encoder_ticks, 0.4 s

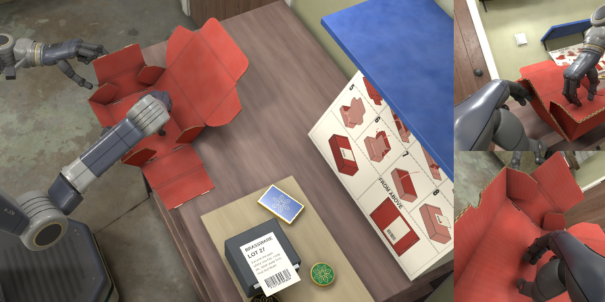R joints -5 26 -11 77 36 -75 -73, 518 -11 779, 24 0 -97, 12 99 3, 30, tips 15 24 124, 23 68 125, 6 70 125, -10 40 66, -21 39 60. L joints 68 -22 -25 100 79 -71 -79, 429 170 824, 56 -53 -64, -72 8 -69, 69, tips 15 -5 125, 24 -89 125, 6 -89 125, -10 -40 66, -21 -39 60. Torso joints 557. Base. Camera 321 -788 1878, 24 48 -84, 90 -44 0
1996,2340,1919,2921,2458,1189,1221,30,15,24,124,23,68,125,6,70,125,-10,40,66,-21,39,60,2822,1797,1767,3186,2941,1243,1148,69,15,-5,125,24,-89,125,6,-89,125,-10,-40,66,-21,-39,60,557,0,0,2048

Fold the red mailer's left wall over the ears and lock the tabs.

1994,2338,1915,2902,2447,1200,1216,37,15,23,125,26,81,127,7,71,125,-10,40,66,-21,39,60,2833,1708,1775,3203,2958,1297,1082,69,15,-6,125,24,-89,125,6,-89,125,-10,-40,66,-21,-39,60,556,0,0,2048
